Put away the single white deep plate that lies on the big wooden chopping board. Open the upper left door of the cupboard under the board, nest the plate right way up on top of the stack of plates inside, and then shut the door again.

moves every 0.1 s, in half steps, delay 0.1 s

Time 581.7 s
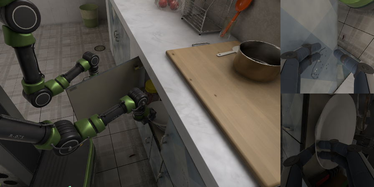C545 R527703404558572538557431544000t500476649i512492633m488491632e436647338 L445705446534571438465571562026t500522645i512479646m488479647e378661403

R555506514
hold
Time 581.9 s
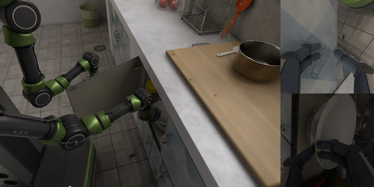C545 R533704406559571538557430543000t500476649i512492633m488491632e441643341 L445705446534571438465571562026t500522645i512479646m488479647e378661402

hold
hold
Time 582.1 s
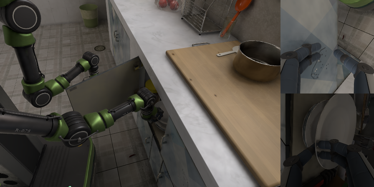C545 R534705406559572538557430543000t500476649i512492633m488491632e442642341 L445705446534571438465571562026t500522645i512479646m488479647e378661402

hold
hold
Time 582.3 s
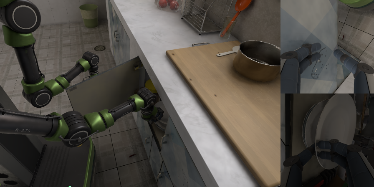C545 R534704406559571538557430543000t500476649i512492633m488491632e442642341 L445705446534571438465571562026t500522645i512479646m488479647e378661402

R500506500
R501514498499500502500
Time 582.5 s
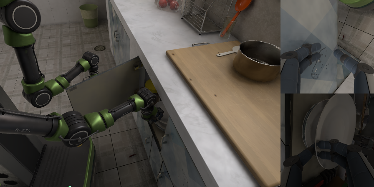C545 R534705406559571538557430543000t500476649i512492633m488491632e443642341 L445705446534571438465571562026t500522645i512479646m488479647e378661402

R503522499498500503500
R504526498497500505500
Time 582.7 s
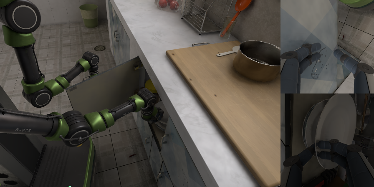C545 R534706406559572537557431544000t500476649i512492633m488491632e443641342 L445705446534571438465571562026t500522645i512479646m488479647e378661402

R504526498497500505500
R504524498
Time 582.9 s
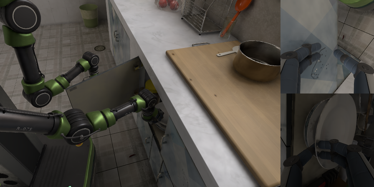C545 R535709406557574537559432545000t500476649i512492633m488491632e445639343 L445705446534571438465571562026t500522645i512479646m488479647e378661403

R501516498498500503500
hold
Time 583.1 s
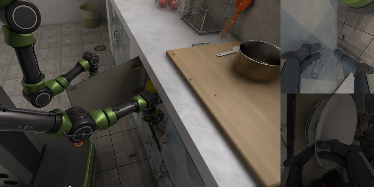C545 R535711406556575536560434545000t500476649i512492632m488491632e447637344 L445705446534571438465571562026t500522645i512479646m488479647e378661403

hold
hold
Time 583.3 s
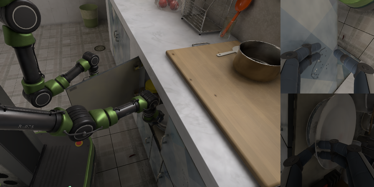C545 R535711406556575536560434545000t500476649i512491632m488491632e447637345 L445705446534571438465571562026t500522645i512479646m488479647e378661402

hold
hold
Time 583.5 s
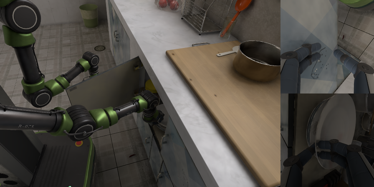C545 R535711406555575536560434545000t500476649i512491632m488491632e447637345 L445705446534571438465571562026t500522645i512479646m488479647e378661402

Rt500499500i500505505m500505505
Rt500499500i500507507m500507507
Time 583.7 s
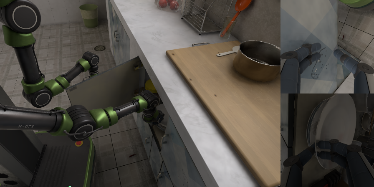C545 R535711406555575536560434545000t500476649i512492632m488491632e447637345 L445705446534571438465571562026t500522645i512479646m488479647e378661402

Rt500501500i500508507m500508507
Rt500502500i500506505m500504504
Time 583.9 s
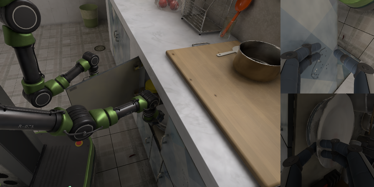C545 R535711406556575536560434545004t500475649i512496637m488495637e447637345 L445705446534571438465571562026t500522645i512479646m488479647e378661402

R498500499i500499499m500499499
Ri500496497m500496497
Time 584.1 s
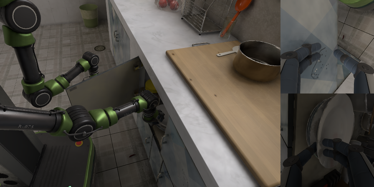C545 R535711406556575536560434545006t500475649i512499640m488497639e447637344 L445705446534571438465571562026t500522645i512479646m488479647e378661402

Ri500495496
Rm500497498
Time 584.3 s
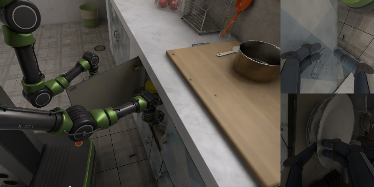C545 R535711406556575536560434545003t500475649i512496637m488495636e447637344 L445705446534571438465571562026t500522645i512479646m488479647e378661403

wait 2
Ri500513508m500515509
hold
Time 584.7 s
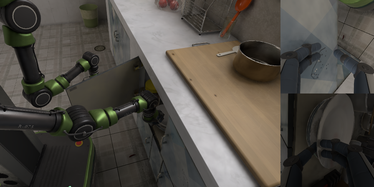C545 R535711406556575536560434545002t500475649i512495636m488494636e447637344 L445705446534571438465571562026t500522645i512479646m488479647e378661403

Ri500513508m500514508
Ri500508504m500508504
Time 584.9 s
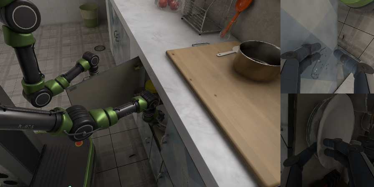C545 R535711406556575536560434545013t500476649i512505643m488505643e447637344 L445705446534571438465571562026t500522645i512479646m488479647e378661403

hold
hold
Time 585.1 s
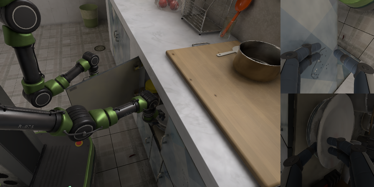C545 R535711406556575536560434545016t500476649i512509645m488509645e447637344 L445705446534571438465571562026t500522645i512479646m488479647e378661403

Ri500501501
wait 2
R492498493
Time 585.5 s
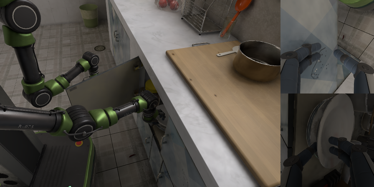C545 R535711406556575536560434545018t500476649i512511647m488511646e447637344 L445705446534571438465571562026t500522645i512479646m488479647e378661403

R486496489
R479496485
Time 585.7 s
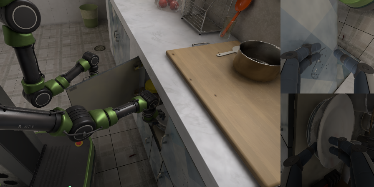C545 R535711406556575536560434545018t500476649i512511647m488511646e447637344 L445705446534571438465571562026t500522645i512479646m488479647e378661403

R477494484
R474496482
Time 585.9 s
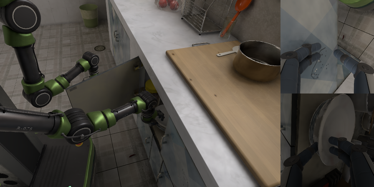C545 R533711405556575536560434545018t500476649i512511647m488511646e445639343 L445705446534571438465571562026t500522645i512479646m488479647e378661403

R474492482
R468490476
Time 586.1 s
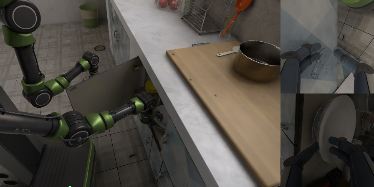C545 R531711403556575536560434545018t500476649i512511647m488511646e442643340 L445705446534571438465571562026t500522645i512479646m488479647e378661403

R464486474
R471490478
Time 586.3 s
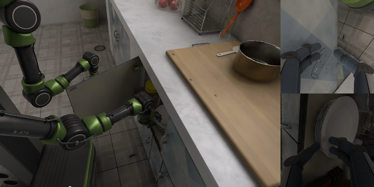C545 R528710401556575536560434545018t500476649i512511647m488511646e439645338 L445705446534571438465571562026t500522645i512479646m488479647e378661403

R482494487
hold
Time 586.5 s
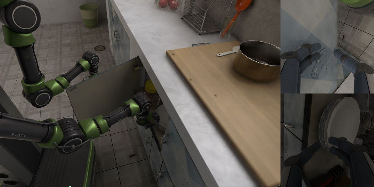C545 R526710400556575536560434545018t500476649i512511647m488511646e437647337 L445705446534571438465571562026t500522645i512479646m488479647e378661403

hold
hold
R481494477501498498500t500507497i500504500m500505501
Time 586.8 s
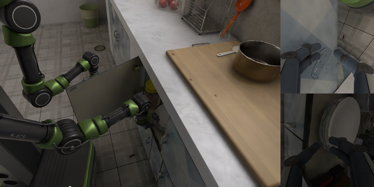C545 R526709400556575536560434545018t500476649i512511647m488511646e436647337 L445705446534571438465571562026t500522645i512479646m488479647e378661403

R461488451505494496500t500499497i500513500m500513501 L502498497
R439484419509492493500t500489497i500521500m500521500 L513498482501500498500
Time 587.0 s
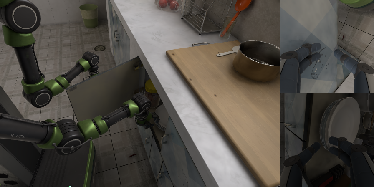C545 R525709398556575536559434545016t500479648i512513647m488513647e433650334 L445705446534571438465571562026t500522645i512479646m488479647e378661403

R424480397511490493500t500484499i500520500m500519500 L527498462501498498500
R420478380511492493500t500488499i500513500 L547498437501488498500
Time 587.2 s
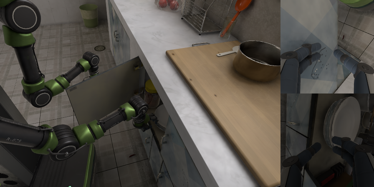C545 R520708392556573539557432545035t500473646i512525647m488525647e426655327 L446705445534571438466571562026t500522645i512479646m488479647e377661402

R426474370511498493500 L562498418501476498500
R445474362508508495500 L577498406501464498500
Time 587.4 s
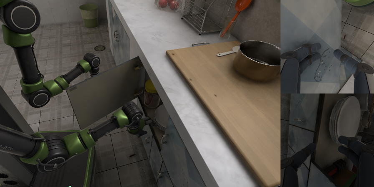C545 R514706383557571543555429544051t500465646i512533647m488533647e417659319 L449705440536571439464571561025t500522645i512479646m488481646e374660402

R465474358507518497500 L589498402501458498500m500495501
R489474354502528501500 L598498405500454500500m500495501
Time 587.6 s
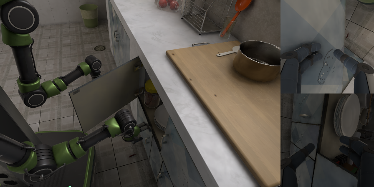C545 R510704375558569544554428542052t500464646i512534647m488533647e412661316 L454705435540571442460571558024t500522645i512479646m488483646e372660402

R503474353499536502500 L604498415500452500500m500496501
R512474354498540503500 L609498425498450499500m500498501
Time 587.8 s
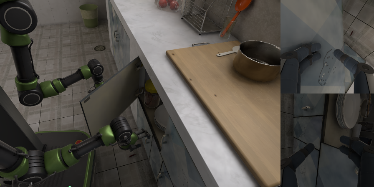C545 R509703363561568541557427538053t500464645i512534647m488534647e407662312 L462705427547571448453570554026t500522645i512479646m488480646e369660405

R517474359498542503500 L611498435498450499500
R516478375498538503500 L607498449498450499500
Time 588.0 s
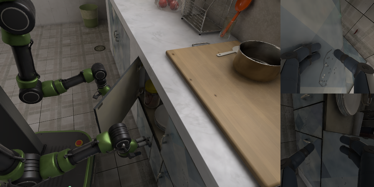C545 R510700348565569532562428530053t500464645i512534647m488534647e404662309 L473705419555571456445570545026t500522645i512479646m488479647e371661411

R514482399498530503500 L598498460498452499500m500501500
R507488437 L590498470498454499500m500501500
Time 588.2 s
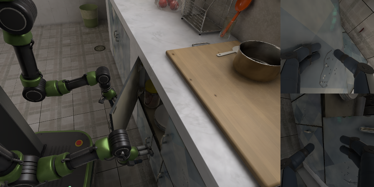C545 R511699340566570527565428525053t500464645i512534647m488534647e404662308 L479705416559571462440570539026t500522645i512479646m488478647e373661413

R503494467497510501500 L585498478501456498500
L579496484501460498500
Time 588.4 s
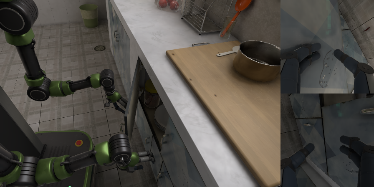C545 R512698334567571522567429521053t500464645i512534647m488534647e404662308 L487705414564571470436570531026t500522645i512479646m488479647e378662415

L573498490500464500500
R498498499 L567498493500468500500
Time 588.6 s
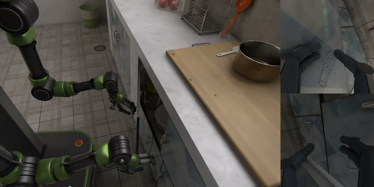C545 R512697332568571520568429521053t500464645i512534647m488534647e404662308 L494705413567571478433571523026t500522645i512479646m488479647e383662416

L560498496500470500500
L554498499500472500500
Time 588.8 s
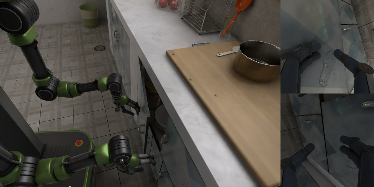C545 R512697332568571520568429521053t500464645i512534647m488534647e403662308 L501705412569571485431570516026t500522645i512479646m488479647e390663416

L548498501498474499500
L541498501498478499500
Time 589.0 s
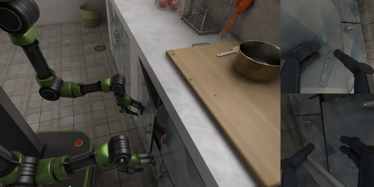C545 R512697332568571520568429521053t500464645i512534647m488534647e403662308 L504705412570571490430570512026t500522645i512479646m488479647e392663416

L536498503500484500500
L530498504500488500500
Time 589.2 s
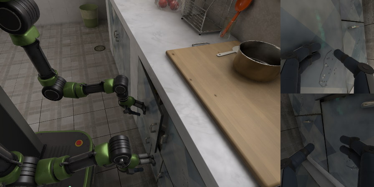C545 R512697332568571520568429521053t500464645i512534647m488534647e403662308 L508705412570571494429571506026t500522645i512479646m488479647e395662416

L523498504500492500500
L515498502
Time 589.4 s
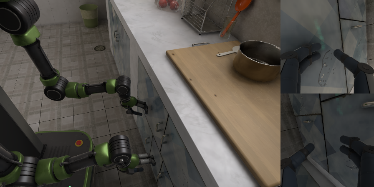C545 R512697332568571520568429521053t500464645i512534647m488534647e403662308 L511705413570571497429570503026t500522645i512479646m488479647e399662416

hold
Lm500499500
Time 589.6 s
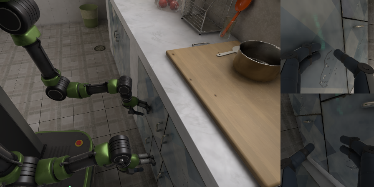C545 R512697332568571520568429521053t500464645i512534647m488534647e403662308 L512705413570571498429571502025t500522645i512479646m488480647e400662416

Lm500498500
L502500501m500497500
hold
Lm500496501
hold
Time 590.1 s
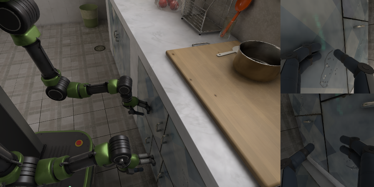C545 R512697332568571520568429521053t500464645i512534647m488534647e403662308 L512705413571571498429571502025t500522645i512479646m488481646e400662416

R502500501 Lm500495501
hold
Lm500495501
Lm500495501
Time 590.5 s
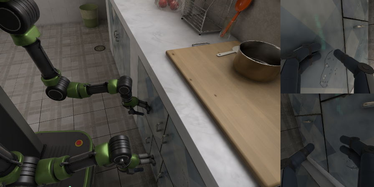C545 R513697332568571520568429521053t500464645i512534647m488534647e404662308 L512705413571571498429571502025t500522645i512479646m488480646e400662416

hold
Lm500494501
hold
L490498497t500508500i500491500m500484501
L468498491t500513500i500487500m500477500
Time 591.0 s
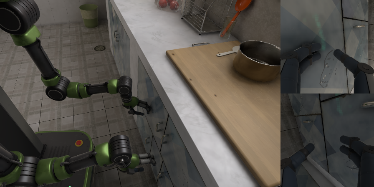C545 R513698332568571520568429521053t500464645i512534647m488534647e404662308 L512705413571571498429571502025t500522645i512479646m488480646e400662416

L439498482500500500500t500512500i500488500m500476500
L413498474m500480499
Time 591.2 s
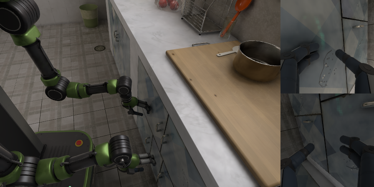C545 R513698332568571520568429521053t500464645i512534647m488534647e404662308 L511705413571571498429571502039t500528646i512473647m488472647e398662416

L402498472m500498500
L410498475m500507500
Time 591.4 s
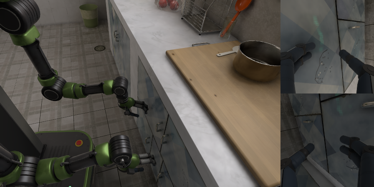C545 R513698332568571520568429521053t500464645i512534647m488534647e404662308 L505705411571571498429571502055t500534645i512467647m488457646e392663416

L432498481m500510500
L461500488m500507500
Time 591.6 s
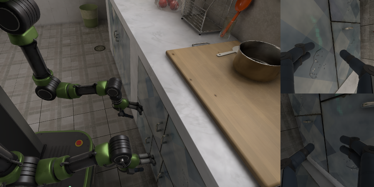C545 R513697332568571520568429521053t500464645i512534647m488534647e404662308 L496705408571571498429571502055t500535645i512466647m488461646e382662417

hold
hold
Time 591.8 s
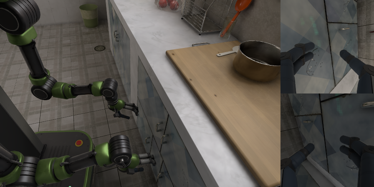C545 R513698332568571520568429521053t500464645i512534647m488534647e404662308 L493705407571571498429571502053t500535645i512466647m488464646e381662417

hold
hold
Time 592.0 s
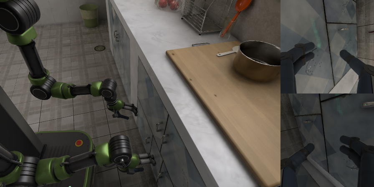C545 R513698332568571520568429521053t500464645i512534647m488534647e404662308 L493705407571571498429571502052t500535645i512466647m488465646e380662417

hold
hold
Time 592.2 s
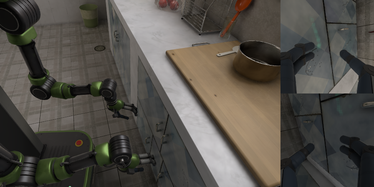C545 R513698332568571520568429521053t500464645i512534647m488534647e404662308 L492705407571571498429571502052t500535645i512466647m488466646e380662417

hold
hold
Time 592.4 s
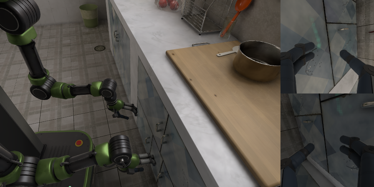C545 R513698332568571520568429521053t500464645i512534647m488534647e404662308 L492705407571571498429571502052t500535645i512466647m488466646e380662417

hold
hold
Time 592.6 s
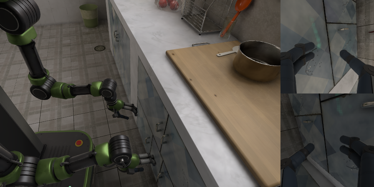C545 R513698332568571520568429521053t500464645i512534647m488534647e404662308 L492705407571571498429571502052t500535645i512466647m488466646e380662417

done
